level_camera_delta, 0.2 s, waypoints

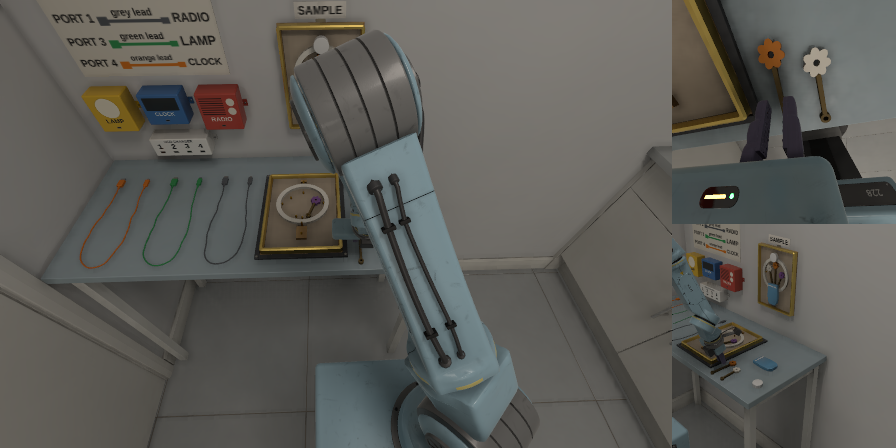R 69 626 452, 0 95 32, 100 0 0, 15. Camera 671, 0 78 62, 100 0 0

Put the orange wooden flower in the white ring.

R500506502500502500499
